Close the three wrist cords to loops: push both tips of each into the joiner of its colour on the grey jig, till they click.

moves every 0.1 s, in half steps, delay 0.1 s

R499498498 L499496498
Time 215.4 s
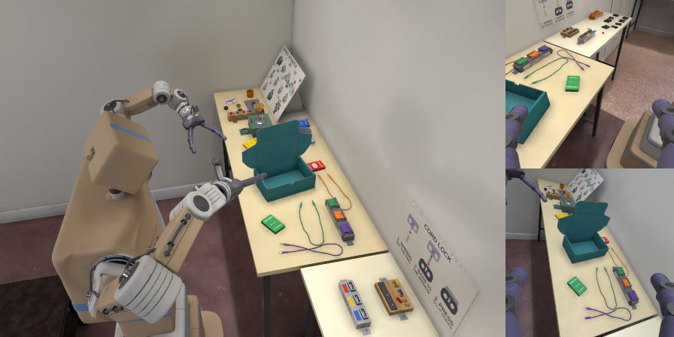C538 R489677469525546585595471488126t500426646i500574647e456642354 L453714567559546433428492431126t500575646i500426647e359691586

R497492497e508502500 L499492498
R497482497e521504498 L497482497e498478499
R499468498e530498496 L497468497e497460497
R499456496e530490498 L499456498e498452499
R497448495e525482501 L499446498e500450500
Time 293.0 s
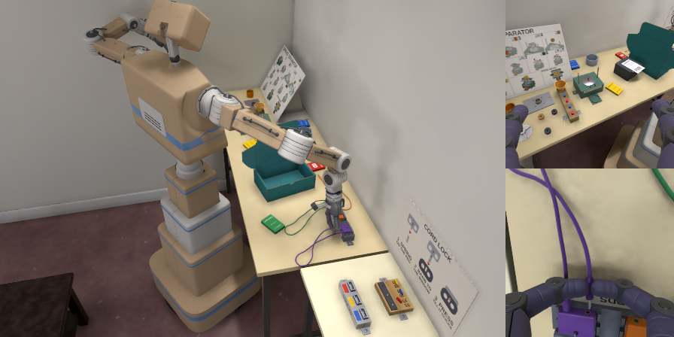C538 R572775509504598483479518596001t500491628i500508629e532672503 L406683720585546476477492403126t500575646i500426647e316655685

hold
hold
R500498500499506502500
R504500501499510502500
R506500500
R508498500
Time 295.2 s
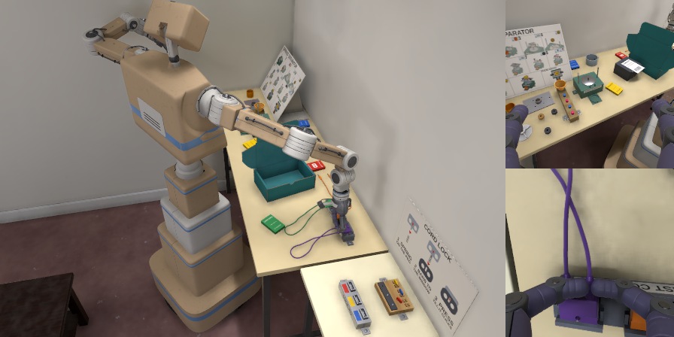C538 R577775510501598482483518597001t500491629i500509630e536674510 L405683720585546475476492403126t500575646i500426647e316655685

R510498503
R501498502
R498498501
R494498498
hold
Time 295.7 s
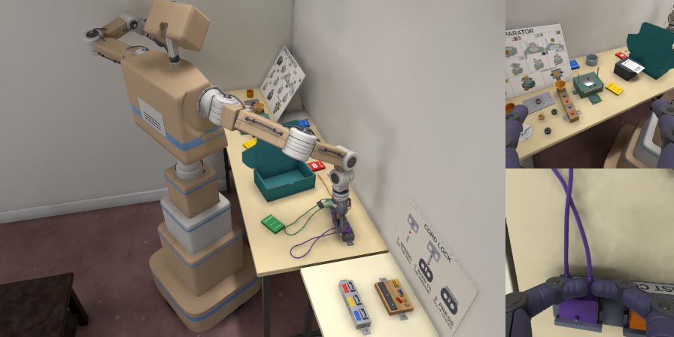C538 R577775510502598482483518597000t500491629i500508630e535674509 L406683720585546476477492403126t500575646i500426647e316655685

hold
hold
R496498499
hold
R494498498
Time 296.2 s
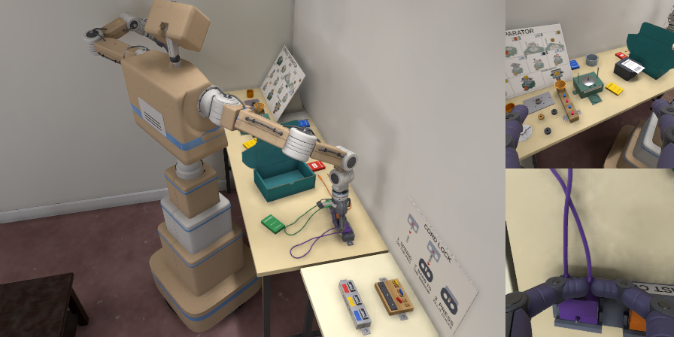C538 R577775510502598482483518597001t500491629i500509630e535674508 L406683720585546476477492403126t500575646i500426647e316655685

hold
hold
R495498496t500513491i500478483
Rt500505497i500491495
Rt500499500i500501500
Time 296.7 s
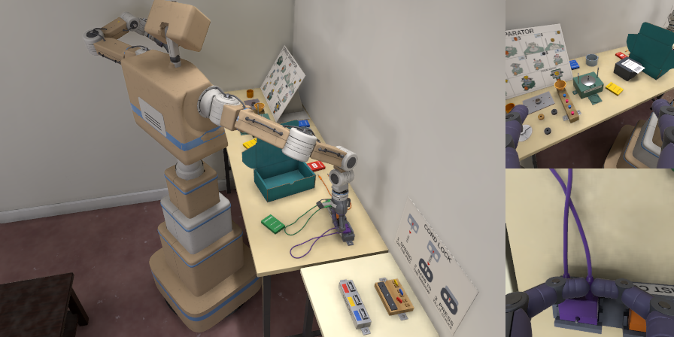C538 R577775510502598483483517597001t500491629i500509630e535674508 L406683720585546476477492403126t500575646i500426647e316655685

Rt500497500i500503500
Rt500495500i500505500
Rt500489501i500510500
R498498499t500492501
Ri500505500
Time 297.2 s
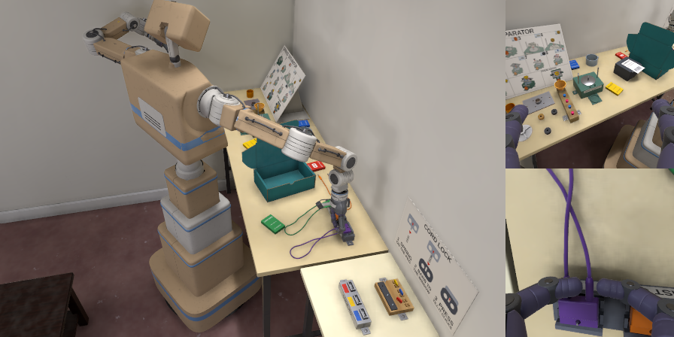C538 R576775510502598482483518597016t500483629i500516630e535674508 L406683720585546476477492403126t500575646i500426647e316655685

Rt500497501
Rt500497501i500500501
R498494499
R499468504
R499444512502498501500t500498501
R498442531501488496500t500501500
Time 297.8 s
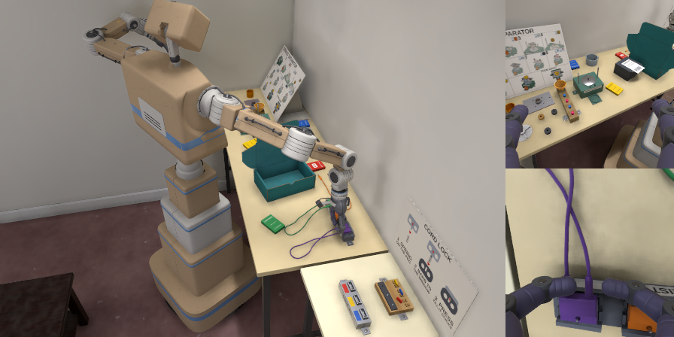C538 R576772511502598482483518597023t500479630i500519631e534672507 L406683720585546476477492403126t500575646i500426647e316655685

R500452552501478490500
R502472567501470490500
R502488573500464492500
R502498575500464492500
R502500575500464492500
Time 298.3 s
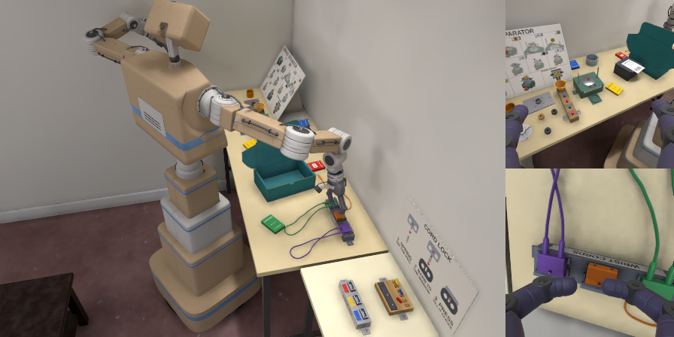C538 R577762525512598485463519591023t500480630i500519631e533669505 L406683720585546476477492403126t500575646i500426647e316655685

R503500571500464492500
R502500573502462492500e516498525
R500500573504464493500
R502498573504464493500
R502500573504464493500
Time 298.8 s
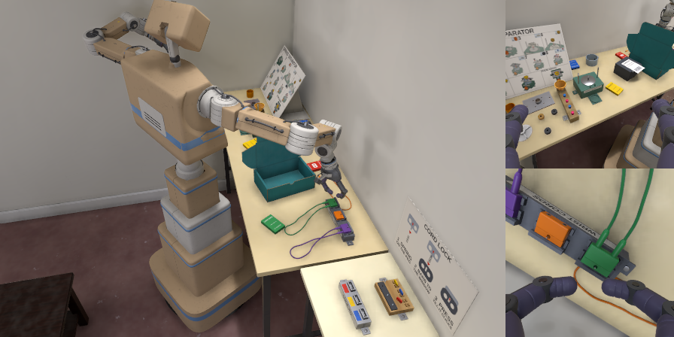C538 R578763546524597492436522573022t500480630i500519631e537670511 L406683720585546476477492403126t500575646i500426647e316655685

R503500571504464493500
R503500571504464493500
R505500572504464495500
R503504569502466507500
R506508568497470518500
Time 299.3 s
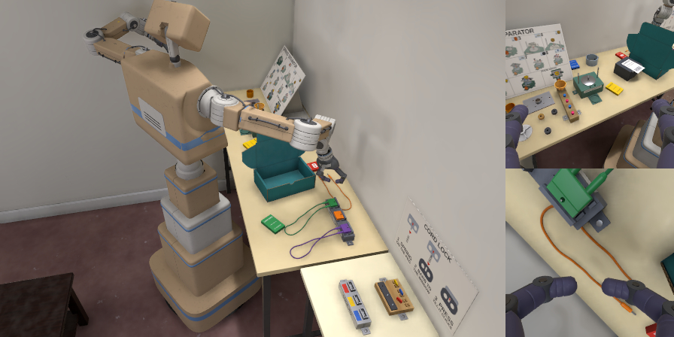C538 R580763567531595504416525548022t500480630i500519631e541671519 L406683720585546476477492403126t500575646i500426647e316655685

R508510567494472521500
R507510564494472523500
R505508564492472523500
R504508561490472520500
R502506551491478516500
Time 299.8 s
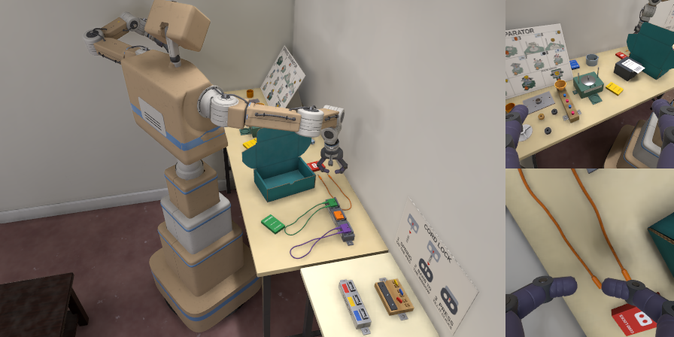C538 R581767586509599505402508521022t500480630i500519631e546674544 L406683720585546476477492403126t500575646i500426647e316655685

R502502538493484510500
R503500519496490505500
R501498502
hold
hold
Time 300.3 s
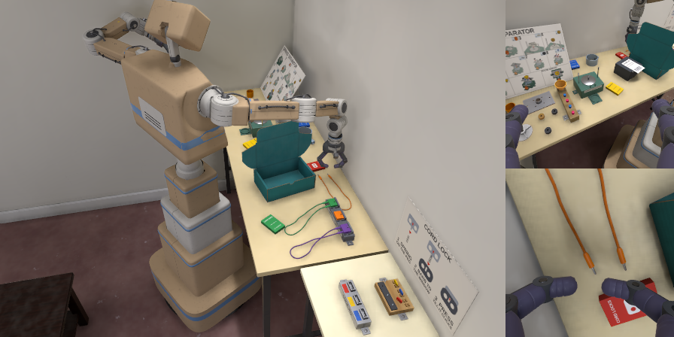C538 R581768595499600500400499507022t500480630i500519631e543676565 L406683721585546475477492403126t500575646i500426647e316655684

hold
hold
R501498496
hold
hold
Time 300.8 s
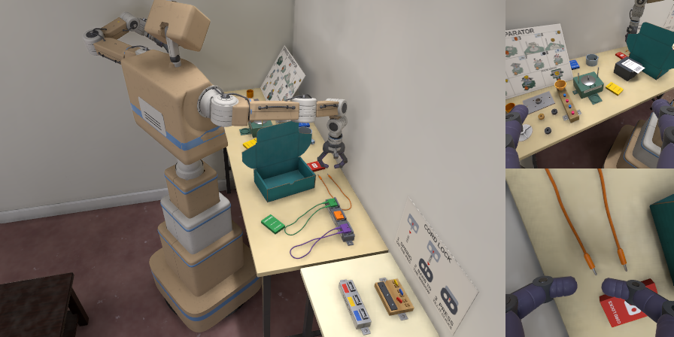C538 R582768595500600500400500507022t500480630i500519631e543676565 L406683721585546475477492403126t500575646i500426647e316655684

hold
R499520496500504500500
R500544494500508500500
R499554496501508498500
R501554496501506498500e475546539
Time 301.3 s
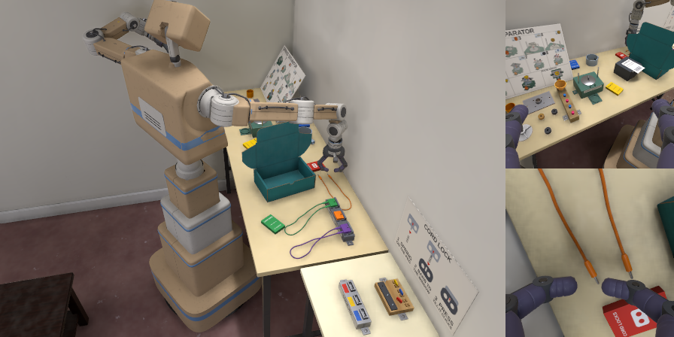C538 R582775594500600500401500511022t500480630i500519631e541679568 L406683721585546476477492403126t500575646i500426647e316655684

R502544494e472544540
R501526498
R499512498
hold
hold
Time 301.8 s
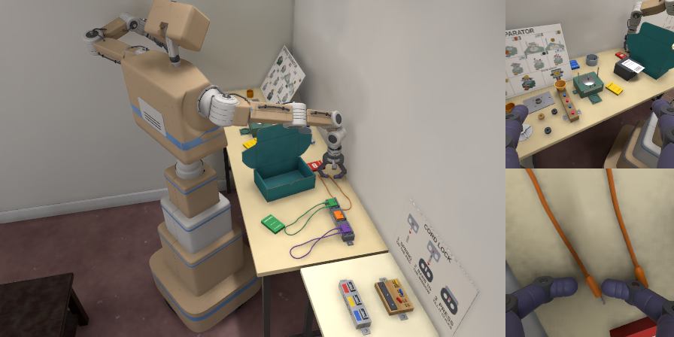C538 R582783594500600500401500512021t500480629i500518630e536688575 L405683721585546476477492403126t500575646i500426647e316655684

Ri500501501
Rt500504501i500496501
hold
Rt500504501
Rt500503501i500496501
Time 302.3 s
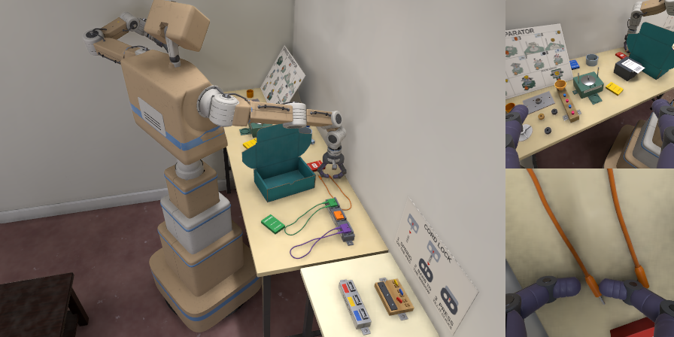C538 R583783594500600500401500512015t500484629i500516630e536688575 L406683721585546475477492403126t500575646i500426647e316655685

Ri500496501
Rt500502501i500496501
Rt500503501i500496501
Ri500496501
Rt500501501i500498501
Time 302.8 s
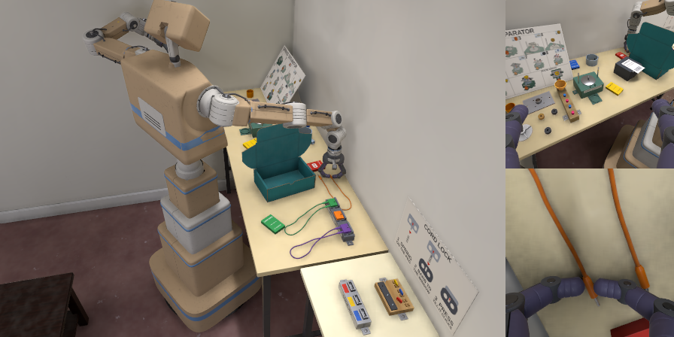C538 R583783595501600500401500512007t500488630i500511630e536688575 L406683721585546475477492403126t500575646i500426647e316655685

Rt500505496i500490494
Rt500513491i500479485
Rt500517487i500474478
R497498495i500475480
R497480495t500517489i500474480
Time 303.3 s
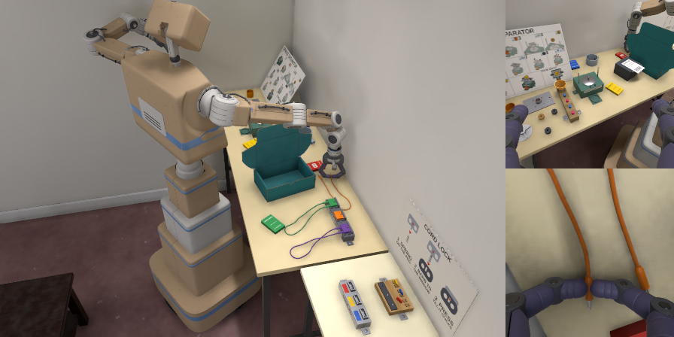C538 R582783594500600500401500512001t500490627i500508628e536689575 L406683721585546475477492403126t500575646i500426647e316655685

R497462489500502500500
R499450466501508498500
R505444439504512493500t500517488i500473478
R511446418505518489500
R510458405506524487500
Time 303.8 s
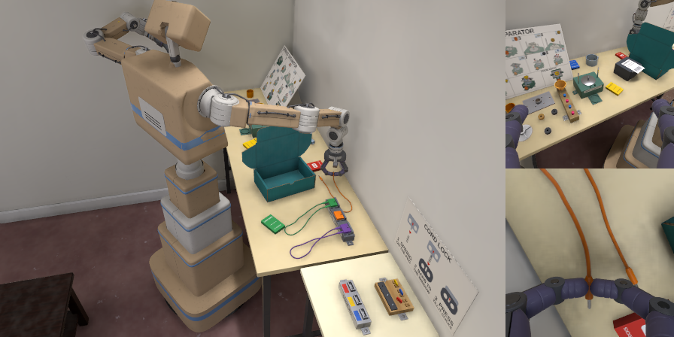C538 R584772585505600501402504520001t500491628i500508629e544680556 L406683721585546475476492403126t500575646i500426647e316655684

R504468404507530490500
R501474407508532492500
R499478413507534491500
R495480420507534491500
R492482423506534493500
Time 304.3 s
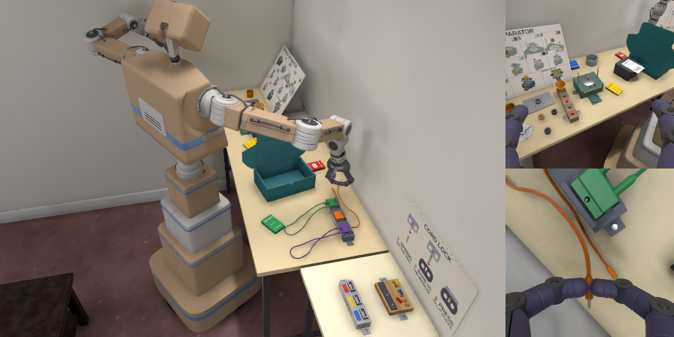C538 R586765560516599504413512548001t500491628i500508629e542674523 L406683720585546475476492403126t500575646i500426647e316655685

R489484426505536497500
R483488433502536501500
R478492438501534502500
R476494445501534504500
R472496451502536509500
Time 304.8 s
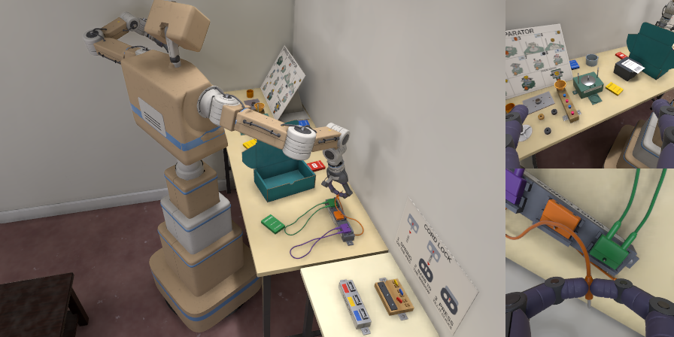C538 R582762541518598501435511575001t500491628i500508629e535671507 L406683720585546475476492403126t500575646i500426647e316655685

R469500456501536511500
R464504457501534511500
R465508463501532511500
R463514469503534513500
R464526473504532516500
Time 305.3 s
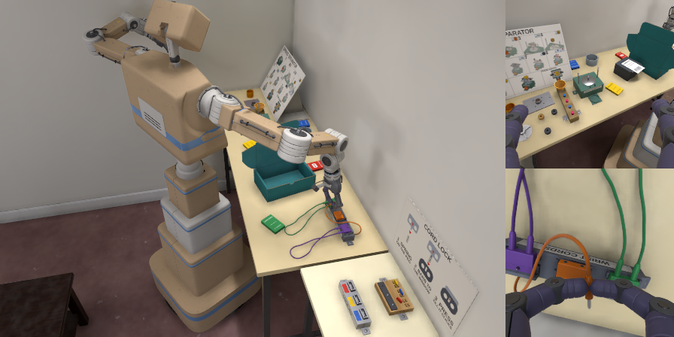C538 R572763530509600498462505592001t500491628i500508629e530669501 L406683720585546475477492403126t500575646i500426647e316655685

R469538479504528514500
R481544486504520509500
R497542495
R504528499
hold
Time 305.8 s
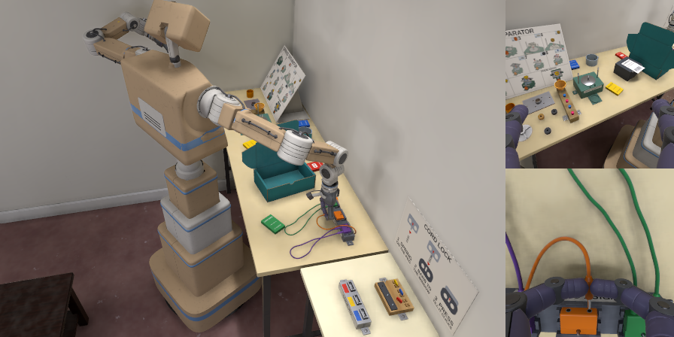C538 R568774526500600500479500598001t500491628i500508629e531672502 L406683720585546476477492403126t500575646i500426647e316655685

hold
hold
hold
hold
hold
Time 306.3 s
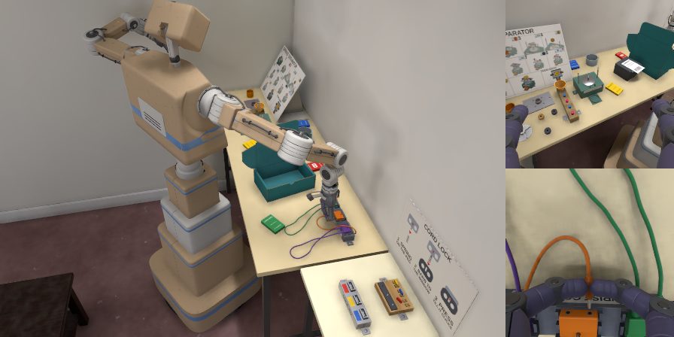C538 R568775526500600500479500598001t500491628i500508629e531673503 L406683720585546476477492403126t500575646i500426647e316655685

R499496502
hold
hold
R498498499
hold
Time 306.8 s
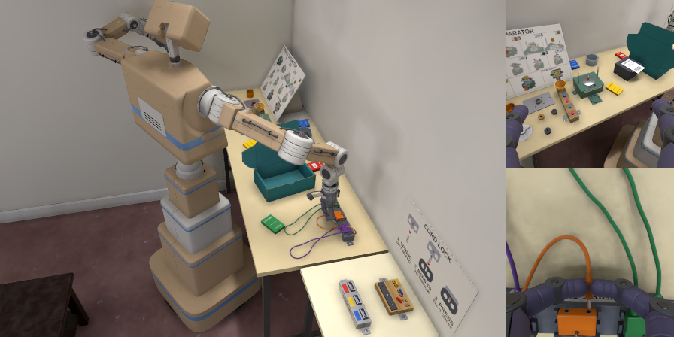C538 R568774527500600500479500598001t500491628i500508629e531673503 L406683720585546476477492403126t500575646i500426647e316655685

hold
hold
hold
hold
hold
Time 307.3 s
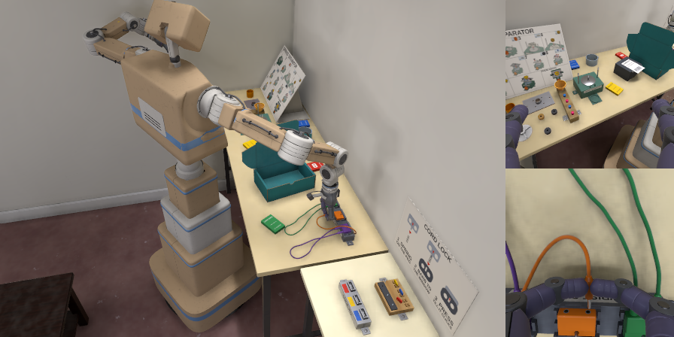C538 R568775527500600500479500598001t500491628i500508629e531673503 L406683720585546476477492403126t500575646i500426647e316655685

Ri500473476
hold
hold
hold
hold
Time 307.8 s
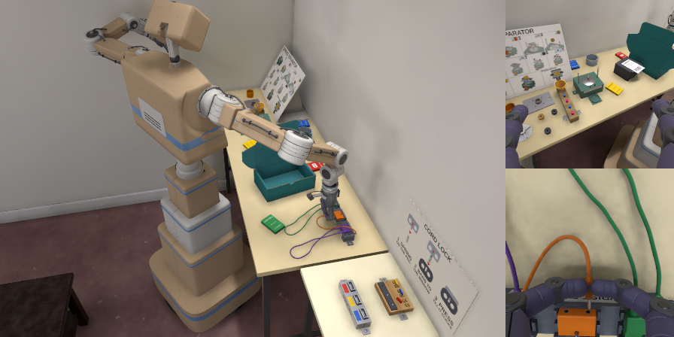C538 R568775527500600500479500598001t500491628i500508629e531673503 L406683720585546476477492403126t500575646i500426647e316655685

hold
R500500500499504502500
R504500501499508502500
R506500502499506502500
R508498502
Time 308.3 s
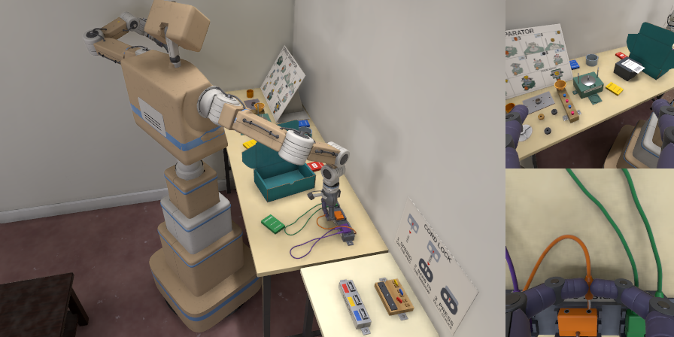C538 R569775527499600500482500598001t500491628i500508629e532673504 L406683720585546476477492403126t500575646i500426647e316655685

R508498500
R508498500
R510498501
R512498503
R512496503
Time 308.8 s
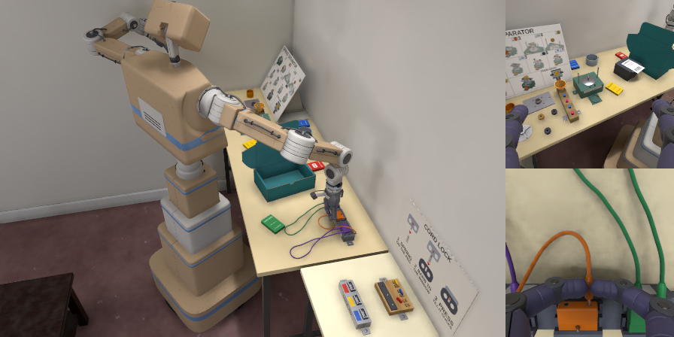C538 R571775528498600500483500599001t500491628i500508629e534674506 L406683720585546476477492403126t500575646i500426647e316655685

R510496501
R510498501
hold
hold
R504496501
hold
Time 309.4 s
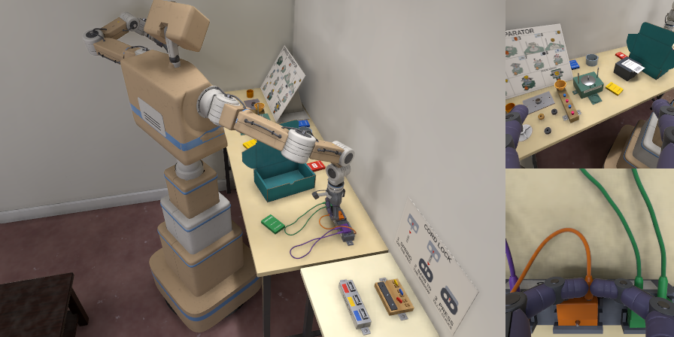C538 R573775528498600499483500598001t500491628i500508629e535675508 L406683720585546475477492403126t500575646i500426647e316655685

hold
R506498502
R510498501
R514496502
R515496504
R518496503
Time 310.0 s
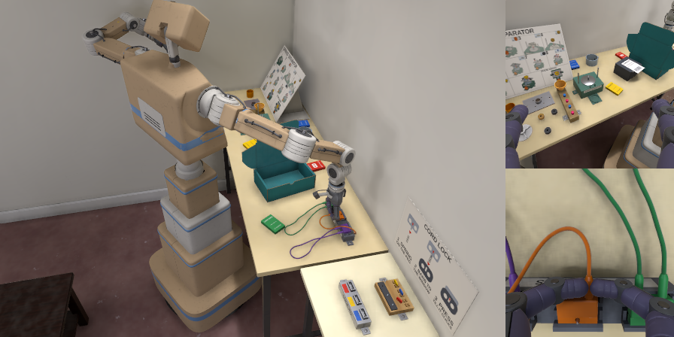C538 R573775528498600499483500598001t500491628i500508629e535675509 L405683720585546475477492403126t500575646i500426647e316655685

hold
R510498503t500517487i500473477
R502498501
R498498499
R494498498
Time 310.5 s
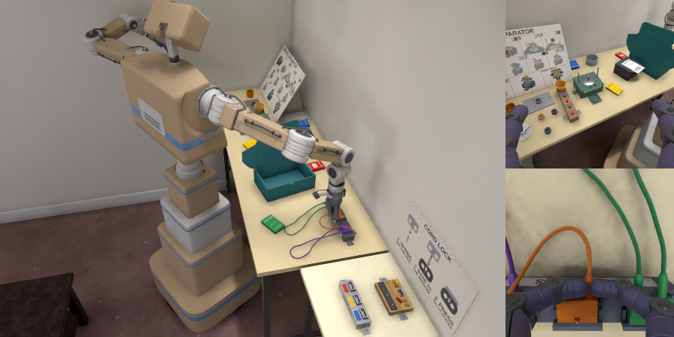C538 R573775528498600499483500598001t500491628i500508629e535675508 L406683720585546476477492403126t500575646i500426647e316655685

hold
hold
hold
hold
Rt500509494i500484490
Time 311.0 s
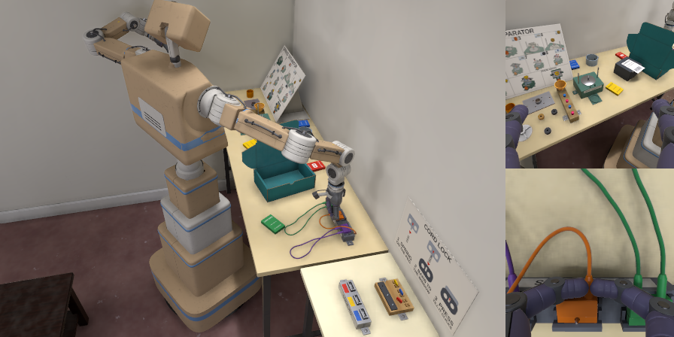C538 R573775528498600500483500598001t500491628i500508629e534675508 L406683720585546476477492403126t500575646i500426647e316655685

Rt500499500i500499500
Rt500498500i500502500
Rt500496500i500504500
Rt500491500i500510500
Ri500511501
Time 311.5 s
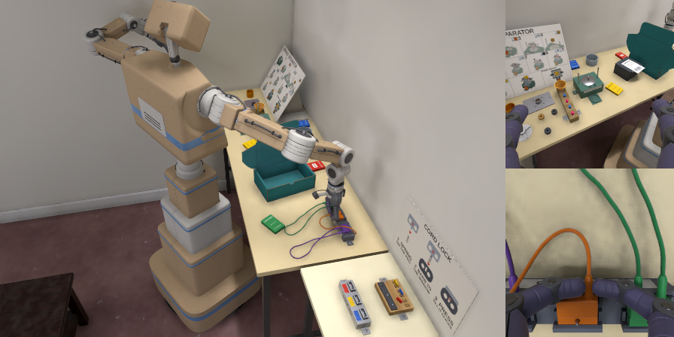C538 R573775528498600500483500599007t500487629i500511630e534675508 L406683720585546476477492403126t500575646i500426647e316655685

Rt500495501i500507501
Rt500499501
hold
hold
R498482499
R498454499
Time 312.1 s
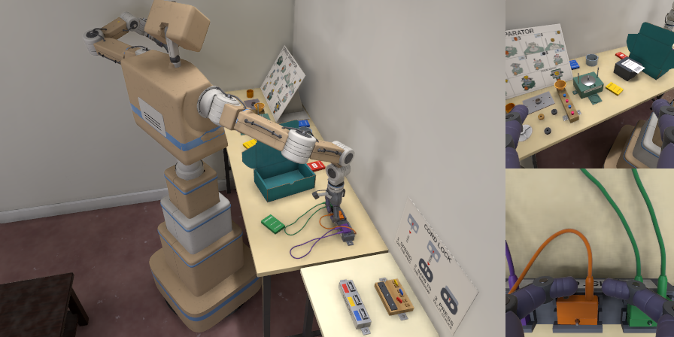C538 R573775528498600500483500598022t500480630i500519631e534675508 L406683720585546476477492403126t500575646i500426647e316655685

R500444506499494496500
R502456521498486491500
R505474535497478489500
R507492543497470487500
R509502544498466491500
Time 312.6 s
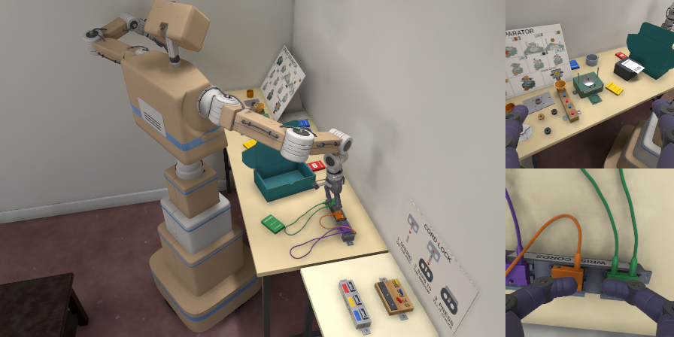C538 R574765534506600498470503595022t500480630i500519631e533671505 L406683720585546476477492403126t500575646i500426647e316655685

R512504541501466496500
R512502539501464498500e516500525
R513502537499464502500
R513500535499466504500
R513500535499466504500
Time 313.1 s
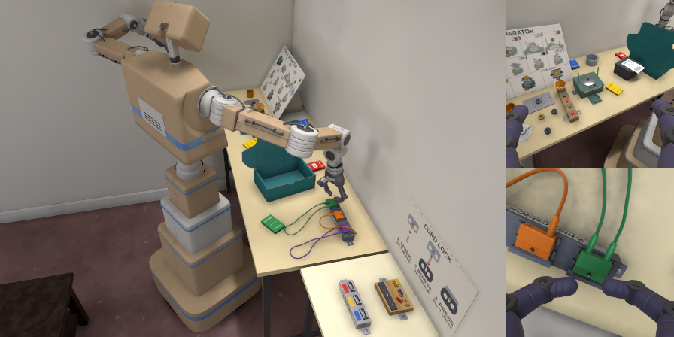C538 R578766545508600500440504580022t500480630i500519631e537672511 L406683720585546476477492403126t500575646i500426647e316656685

R513500535499464504500
R513502535498464506500
R513502535498466506500
R513500535499466504500
R510500530499468504500
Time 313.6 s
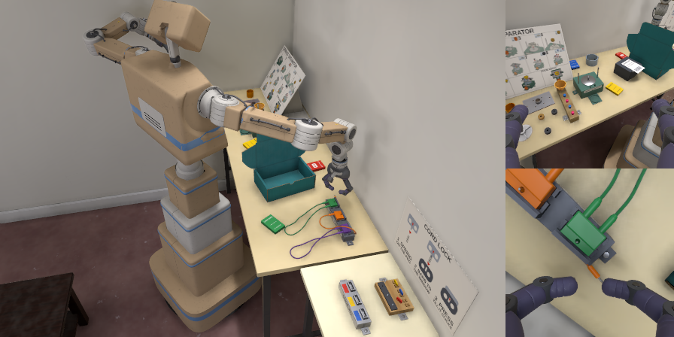C538 R582767555503600501417502556022t500480630i500519631e542674523 L406683720585546476477492403126t500575646i500426647e316656685

R508500523499476504500
R504498514499484502500
hold
hold
R499498498
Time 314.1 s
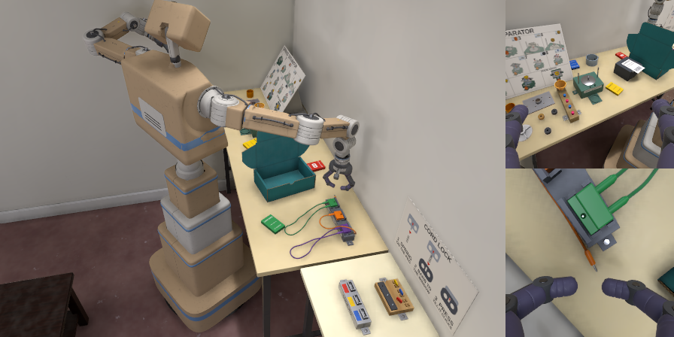C538 R583767560500600500409500541022t500480630i500519631e544675531 L406683720585546475477492403126t500575646i500426647e316656685

hold
R499510498500506500500
R498530493500514500500
R498548491500518500500
R498558491500516500500
R498554493498512499500
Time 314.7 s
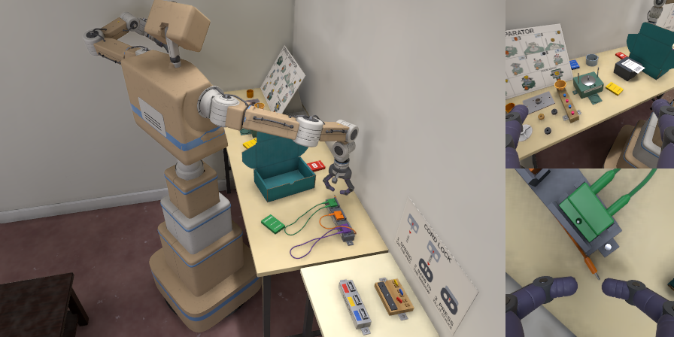C538 R583774559500600500413500549022t500480630i500519631e544678533 L406683720585546476477492403126t500575646i500426647e316656685

R499538498
R498522499501502498500
R499508498
hold
Rt500500501
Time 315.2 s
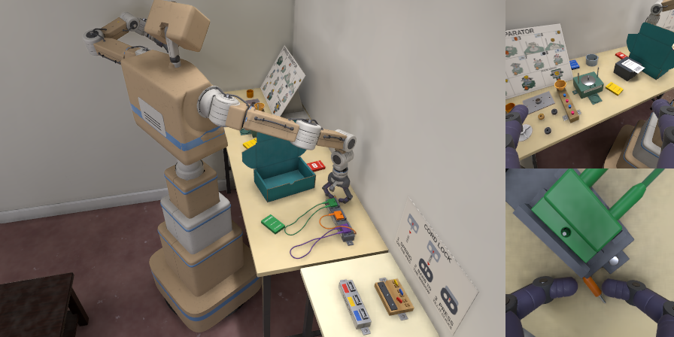C538 R583783558500600500416501554022t500481629i500519630e543684537 L405683720585546475476492403126t500575646i500426647e316656685

hold
Rt500505501i500496501
hold
Ri500496501
Rt500502501i500496501
Rt500502501i500496501
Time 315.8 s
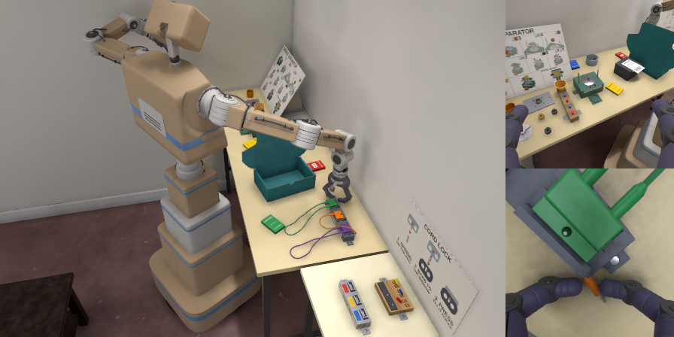C538 R583783558501600500416501554014t500485629i500516630e543684537 L406683721585546475477492403126t500575646i500426647e316656685

Rt500502501i500496501
Rt500503501i500496501
Rt500503501i500496501
Rt500502499i500496498
Rt500509494i500484490
